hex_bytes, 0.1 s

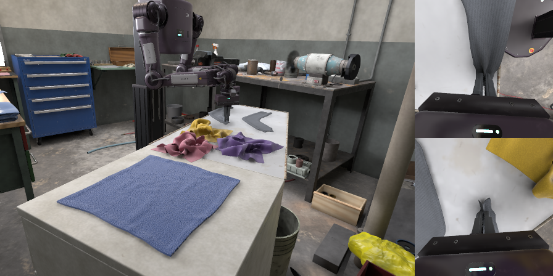R 106 341 1228, 2 100 -1, -95 2 -31, 3. L 147 341 1533, 2 100 0, -83 2 55, 4. Base. Camera 1160, 1 34 94, 100 -4 0

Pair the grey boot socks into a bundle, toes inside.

8077F27878628337FFF777FC7F478486E7E47FBF6F800800800
